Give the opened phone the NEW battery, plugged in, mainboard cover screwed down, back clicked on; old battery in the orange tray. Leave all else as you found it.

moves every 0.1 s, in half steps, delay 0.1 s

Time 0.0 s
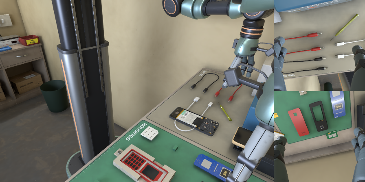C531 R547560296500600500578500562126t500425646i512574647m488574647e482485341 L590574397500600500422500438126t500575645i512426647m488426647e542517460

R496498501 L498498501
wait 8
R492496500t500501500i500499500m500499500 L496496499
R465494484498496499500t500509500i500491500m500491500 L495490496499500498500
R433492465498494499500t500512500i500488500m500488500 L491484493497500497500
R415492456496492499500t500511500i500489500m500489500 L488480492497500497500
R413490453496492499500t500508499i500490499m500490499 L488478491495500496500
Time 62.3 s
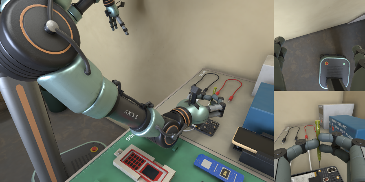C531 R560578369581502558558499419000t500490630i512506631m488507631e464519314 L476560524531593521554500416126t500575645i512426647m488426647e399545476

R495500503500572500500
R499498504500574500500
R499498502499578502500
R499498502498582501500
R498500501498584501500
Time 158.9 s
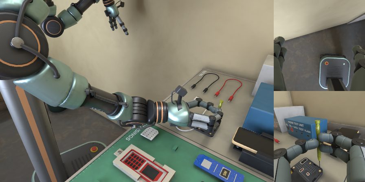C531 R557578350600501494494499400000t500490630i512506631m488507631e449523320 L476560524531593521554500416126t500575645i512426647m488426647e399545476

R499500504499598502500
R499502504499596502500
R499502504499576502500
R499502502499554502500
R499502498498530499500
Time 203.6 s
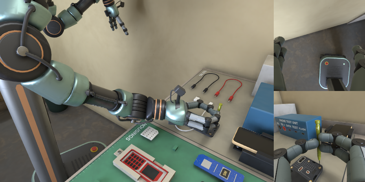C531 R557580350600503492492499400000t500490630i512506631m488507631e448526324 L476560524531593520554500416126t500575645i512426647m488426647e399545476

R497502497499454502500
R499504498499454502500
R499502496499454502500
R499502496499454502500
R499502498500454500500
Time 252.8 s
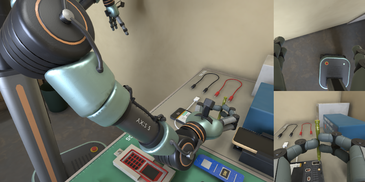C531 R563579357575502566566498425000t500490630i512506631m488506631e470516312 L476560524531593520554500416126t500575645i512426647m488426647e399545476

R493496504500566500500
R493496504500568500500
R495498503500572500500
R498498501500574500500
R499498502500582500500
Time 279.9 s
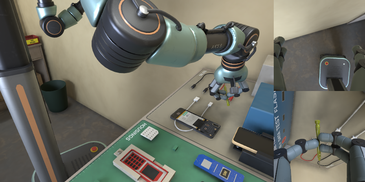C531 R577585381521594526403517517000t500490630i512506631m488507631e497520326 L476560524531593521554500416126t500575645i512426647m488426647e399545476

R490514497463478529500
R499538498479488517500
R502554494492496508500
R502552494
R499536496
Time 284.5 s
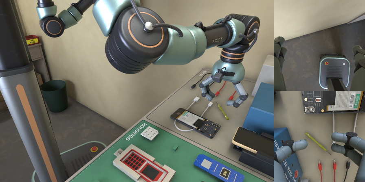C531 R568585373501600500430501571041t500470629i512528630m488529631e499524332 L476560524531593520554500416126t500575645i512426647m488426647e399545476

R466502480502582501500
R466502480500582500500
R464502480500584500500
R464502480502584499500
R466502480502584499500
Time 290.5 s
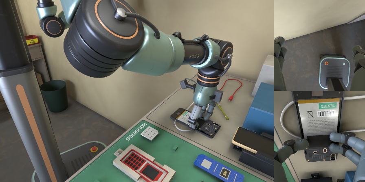C531 R551598363502600500566499575036t500472629i512526630m488526631e487518318 L476560524531593520554500416126t500575645i512426647m488426647e399545476

R498490499
R498490499
R498490501
R498490501
hold
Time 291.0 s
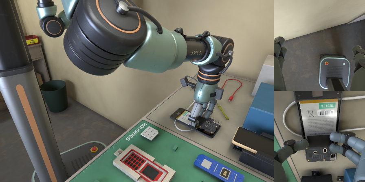C531 R551596363502600500566499575036t500472629i512526630m488526631e488517317 L476560524531593520554500416126t500575645i512426647m488426647e399545476

hold
hold
R495496517
R492494537
R487492569500498500500
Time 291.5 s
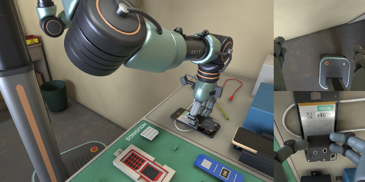C531 R551595365502600500566499575036t500472629i512526630m488526631e488517318 L476560524531593521554500416126t500575645i512426647m488426647e399545476

R483492593
R479492606500496500500
R478492610
R478492612500496500500
R479492608
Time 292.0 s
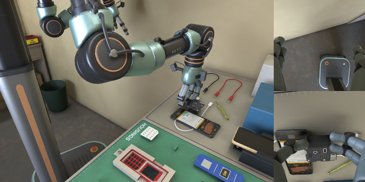C531 R546594390502600500565499576036t500472629i512526630m488526631e482535339 L476560524531593520554500416126t500575645i512426647m488426647e399545476

R483504591500496500500
R488516567
R493526533
R495530511501500498500
R499520498
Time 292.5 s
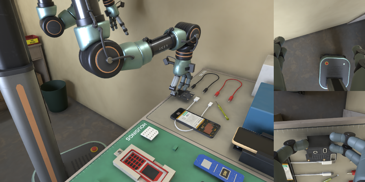C531 R543597408502600500563499578036t500472629i512526630m488526631e477543363 L476560524531593520554500416126t500575645i512426647m488426647e399545476

R499506498
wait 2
R498500499
R498502499
R499504498
R498504499
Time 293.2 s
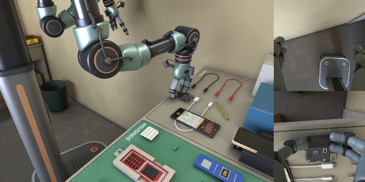C531 R543599408502600500563498578036t500472629i512526630m488526631e476543364 L476560524531593520554500416126t500575645i512426647m488426647e399545476

R498504499
R498504499
R498506499
R498498499
hold
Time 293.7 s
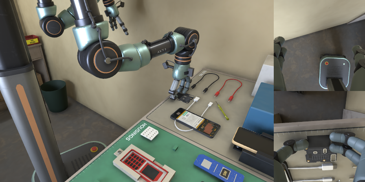C531 R543600408503600500563498578036t500472629i512525630m488525630e476543364 L476560524531593520554500416126t500575645i512426647m488426647e399545476

hold
hold
hold
hold
R499498498t500503499i500498499m500497499
Rt500499500i500499500m500499500
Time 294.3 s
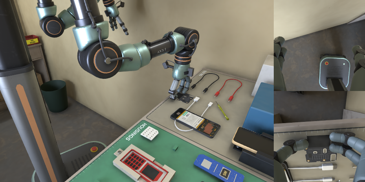C531 R543600408502600500563498578036t500472629i512525630m488525631e475544364 L476560524531593520554500416126t500575645i512426647m488426647e399545476

Rt500498500i500502500m500502500
Rt500497500i500503500m500503500
Rt500495500i500506500m500506500
hold
Rm500504500
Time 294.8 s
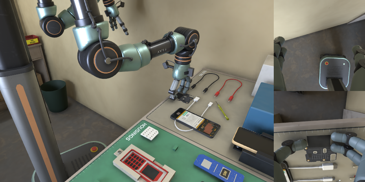C531 R543600407502600500563498578043t500468629i512529631m488529631e476543364 L476560524531593520554500416126t500575645i512426647m488426647e399545476

Rt500499500
hold
hold
R498492499
R498484499
R498470499
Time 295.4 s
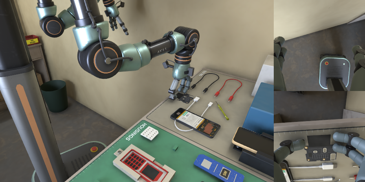C531 R543599407502600500563498578048t500467629i512531631m488531631e476543364 L476560524531593520554500416126t500575645i512426647m488426647e399545476

R498456499
R500452500t500501500
R498456499
R498472499
hold
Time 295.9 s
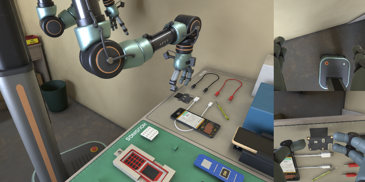C531 R543589408502600500563498578047t500467629i512531631m488531631e477543362 L476560524531593520554500416126t500575645i512426647m488426647e399545476

hold
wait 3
R501498498
hold
hold
hold
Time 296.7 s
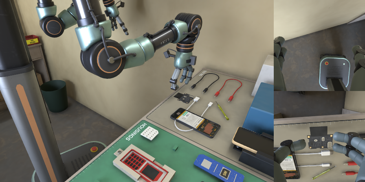C531 R544589407502600500563498578047t500467629i512531631m488531631e478543362 L476560524531593520554500416126t500575645i512426647m488426647e399545476

Rt500498502i500502502m500502502
Rt500490510i500511510m500511510
Rt500478516i500526516m500526516
Rt500464514i500532514m500532514
Rt500471508i500528507m500527507
Rt500480501i500515502m500515502
Rt500490499i500510499m500510499
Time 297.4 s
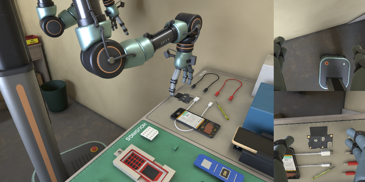C531 R544589407502600500563498578112t500435646i512564647m488564647e478543362 L476560524531593520554500416126t500575645i512426647m488426647e399545476

hold
hold
Ri500502500
R499492498t500510500i500491500m500491500
R499478498t500513500i500487500m500487500
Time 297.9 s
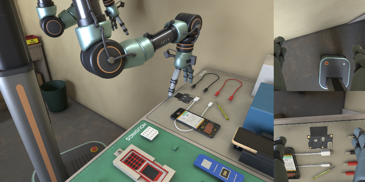C531 R544589407502600500563498578126t500425645i512574646m488573646e478543362 L476560524531593520554500416126t500575645i512426647m488426647e399545476

R501472475i500488500m500488500
R504478441499502502500t500509500i500489500m500489500
R507490407497504503500t500507500i500488500m500488500
R508498388496504505500t500506500i500488500m500488500
R507500384498504506500t500506500i500489500m500489500
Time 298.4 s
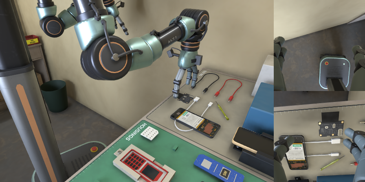C531 R545585394501600499564500577095t500442646i512554647m488554647e482539348 L476560524531593520554500416126t500575645i512426647m488426647e399545476

R508500388499504504500t500506500i500488500m500488500
R507500407497504503500t500507500i500488500m500488500
R503500435t500508500i500489500m500489500
R501498465499502502500t500509500i500495500m500495500
R498498485t500510500i500496500m500496500
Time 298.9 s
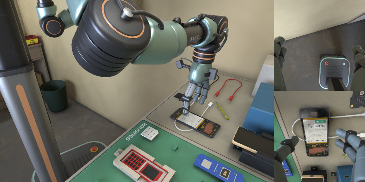C531 R547585370498600497566504575070t500451646i512538647m488538647e490519320 L476560524531593520554500416126t500575645i512426647m488426647e399545476

Rt500509500
Rt500504500i500499500m500499500
Rt500501499i500496499m500496499
Rt500504500i500499500m500499500
Rt500503500i500498500m500498500
Rt500507499i500496500m500496500
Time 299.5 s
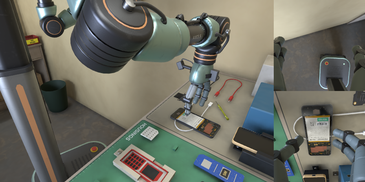C531 R547585370497600497567504574056t500461646i512534646m488534646e490516318 L476560524531593520554500416126t500575645i512426647m488426647e399545476

Rt500502500i500501500m500501500
hold
hold
hold
hold
R498508499
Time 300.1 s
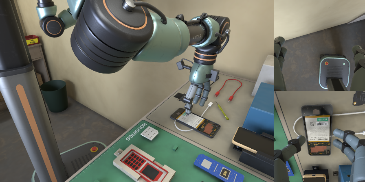C531 R547585370497600497567504575054t500464646i512535646m488535646e490516318 L476560524531593520554500416126t500575645i512426647m488426647e399545476

R498518499
R498530501
R498536501501500498500
R498532501
R498522499
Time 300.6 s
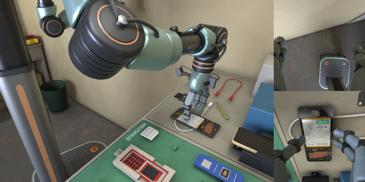C531 R547592370498600497567503575054t500464646i512535646m488535646e488521321 L476560524531593520554500416126t500575645i512426647m488426647e399545476

hold
hold
hold
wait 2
R498502499
R498504499
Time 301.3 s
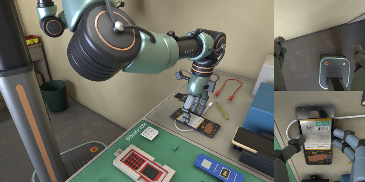C531 R547594370498600497567503575054t500464646i512535646m488535646e486523323 L476560524531593520554500416126t500575645i512426647m488426647e399545476

R498506501
R498504501
R498506501
R498510499
R498498499
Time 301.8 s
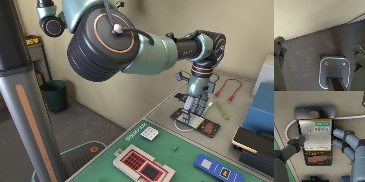C531 R547595370498600497566504575055t500463645i512535646m488535646e486524324 L476560524531593520554500416126t500575645i512426647m488426647e399545476

hold
hold
hold
hold
hold
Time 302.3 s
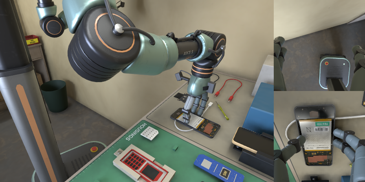C531 R547595370498600497567504575054t500464646i512535646m488535646e486523323 L476560524531593520554500416126t500575645i512426647m488426647e399545476

hold
R498502499
Rt500505500i500495500m500495500
hold
R498504499m500499500
R498504499t500505500i500501500m500501500
Rt500502500i500499500m500499500
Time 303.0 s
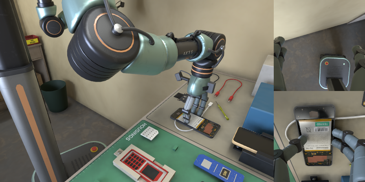C531 R547595370498600497567503575049t500467646i512532646m488533646e486524323 L476560524531593520554500416126t500575645i512426647m488426647e399545476

Rt500513497i500490499m500490499
Rt500523492i500481496m500481496
Rt500530489i500477494m500477494
hold
hold
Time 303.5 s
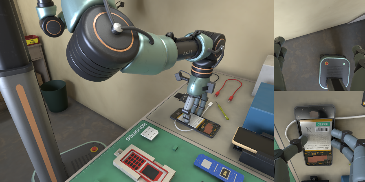C531 R547595370498600498567503575046t500468646i512531646m488531646e486523323 L476560524531593520554500416126t500575645i512426647m488426647e399545476

hold
hold
hold
R498502499
hold
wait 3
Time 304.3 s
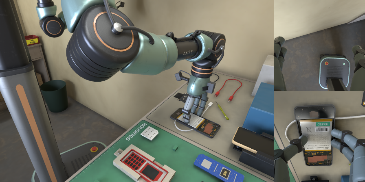C531 R547595370498600498567503575046t500468646i512531646m488531646e486523323 L476560524531593520554500416126t500575645i512426647m488426647e399545476

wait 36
R498500499
R498496499
hold
hold
hold
hold
hold
Rt500528490
R498496501
